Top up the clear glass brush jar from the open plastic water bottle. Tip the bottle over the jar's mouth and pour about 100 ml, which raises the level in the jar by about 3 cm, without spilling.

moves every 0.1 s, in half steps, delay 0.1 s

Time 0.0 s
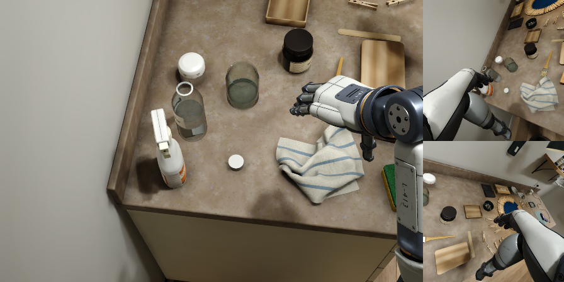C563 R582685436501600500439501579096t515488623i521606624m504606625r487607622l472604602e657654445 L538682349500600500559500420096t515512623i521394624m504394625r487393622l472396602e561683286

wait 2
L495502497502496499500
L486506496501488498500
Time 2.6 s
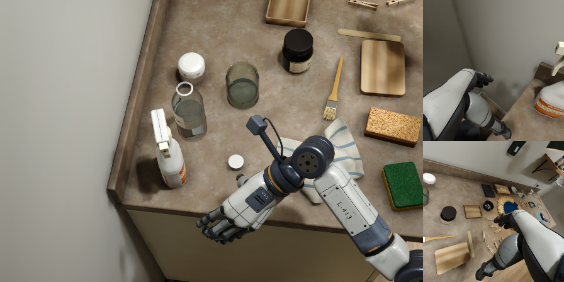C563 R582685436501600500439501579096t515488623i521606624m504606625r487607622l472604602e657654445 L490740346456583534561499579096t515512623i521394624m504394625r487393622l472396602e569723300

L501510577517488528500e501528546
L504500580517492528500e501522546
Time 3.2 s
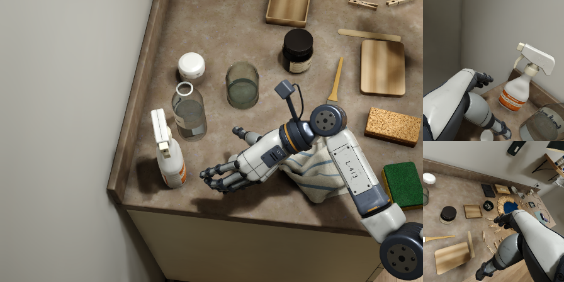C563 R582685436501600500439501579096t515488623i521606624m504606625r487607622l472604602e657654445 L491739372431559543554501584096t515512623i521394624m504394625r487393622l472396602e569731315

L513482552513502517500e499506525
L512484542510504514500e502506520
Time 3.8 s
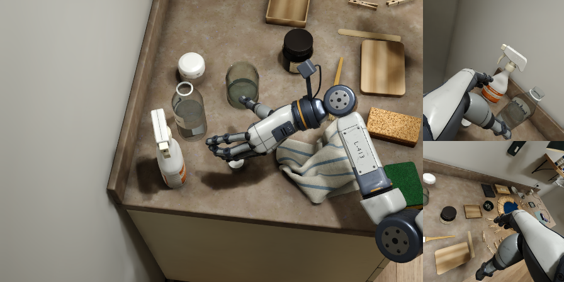C563 R582685436501600500439501579096t515488623i521606624m504606625r487607622l472604602e657654445 L494733384425544549555500583096t515512623i521394624m504394625r487393622l472396602e569732322

hold
L498502501t500499500i500501500m500501500r500501500l500501500
L486504510t500496501i500505501m500505500r500505500l500503502
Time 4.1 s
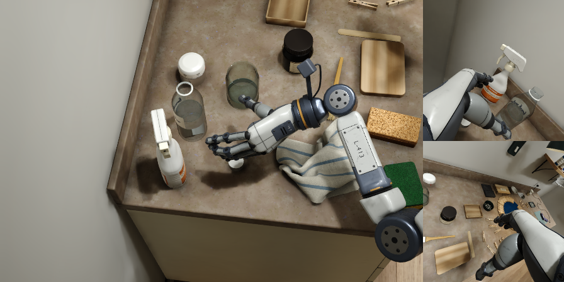C563 R582685436501600500439501579096t515488623i521606624m504606625r487607622l472604602e657654445 L494733385425544549555500583096t515512623i521394624m504394625r487393622l472396602e569733323

L473506522i500506501
L458510533502500499500t500494501i500506501m500505500r500505500
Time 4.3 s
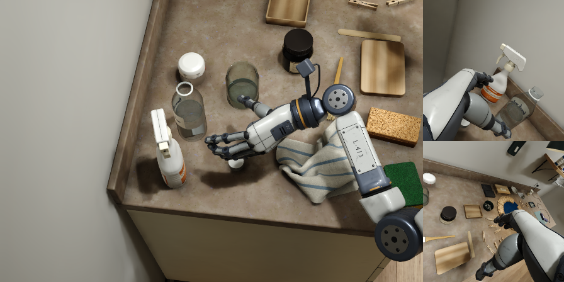C563 R582685436501600500439501579096t515488623i521606624m504606625r487607622l472604602e657654445 L494733385425544549555500583096t515511623i521395625m504394625r487394622l472397603e569732324

L448514542t500496501i500501500m500501500r500504500l500504502
L446518543t500490502i500504501m500502500
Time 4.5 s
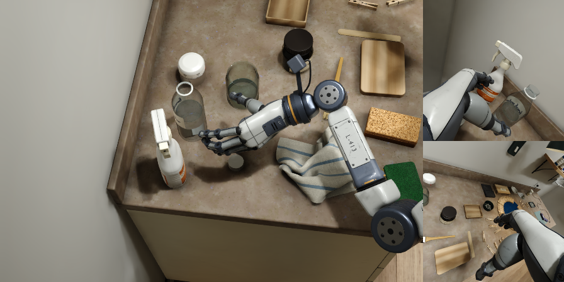C563 R582685436501600500439501579096t515488623i521606624m504606625r487607622l472604602e657654445 L489735389425544550555500583093t515508624i521401625m504399625r488398622l472398604e568732328

L449520538t500499500i500501500m500501500
L449522533t500492501i500504501m500503500
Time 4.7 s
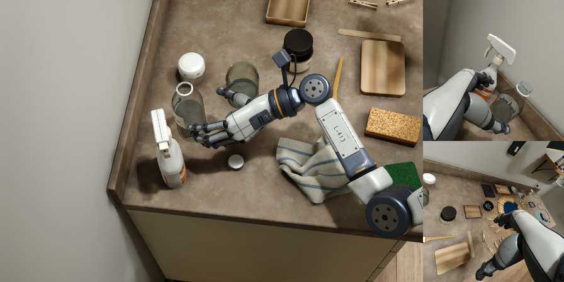C563 R582685436501600500439501579096t515488623i521606624m504606625r487607622l472604602e657654445 L483736394425544550555499583088t515504625i521401626m504399625r488401622l472401605e566731334

L453526530t500487501i500507501m500504500
L462522526t500503499i500498499m500501500
